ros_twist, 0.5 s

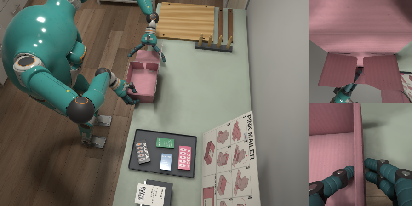R 459 -120 29, 56 6 -83, 4 -100 -5, 13, tips 0 -17 145, 12 14 146, -12 14 147. L 470 130 42, -5 -80 -60, 100 -6 0, 126, tips 0 102 126, 12 -102 129, -12 -100 130. Base. Camera 692 -752 1095, -11 50 -86, 99 16 -3

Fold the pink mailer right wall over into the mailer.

right_twist: {linear: {x: 0.000, y: 0.000, z: 0.000}, angular: {x: 0.00, y: 0.00, z: 0.00}}
right_gripper: {position: 0.010}
right_thumb: {thumb_x: 0.000, thumb_y: 0.001, thumb_z: 0.000}
right_index: {index_x: 0.000, index_y: 0.000, index_z: 0.000}
right_middle: {middle_x: 0.000, middle_y: 0.000, middle_z: 0.000}
left_twist: {linear: {x: 0.005, y: -0.006, z: -0.004}, angular: {x: -0.02, y: 0.00, z: 0.01}}
left_gripper: {position: 0.126}
left_thumb: {thumb_x: 0.000, thumb_y: 0.000, thumb_z: 0.000}
left_index: {index_x: 0.000, index_y: 0.000, index_z: 0.000}
left_middle: {middle_x: 0.000, middle_y: 0.000, middle_z: 0.000}
cmd_vel: {linear: {x: 0.000, y: 0.000}, angular: {z: 0.000}}
